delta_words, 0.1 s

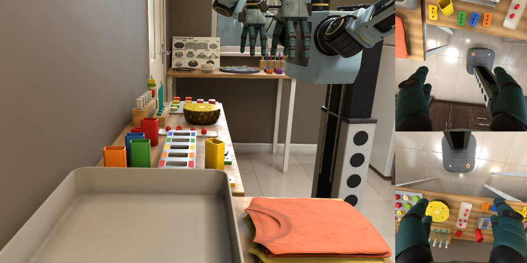R 188 80 1210, 0 100 0, 13 0 -99, 112, tips 19 -66 131, 19 66 131, -19 66 131, -19 -66 131. L 239 65 928, 0 100 0, -13 0 99, 112, tips 19 66 131, 19 -66 131, -19 -66 131, -19 66 131. Base. Camera 367, 0 29 96, 100 -1 0

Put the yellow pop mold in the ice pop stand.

R left 1 near 1 L left 1 down 1 near 1 B536547504
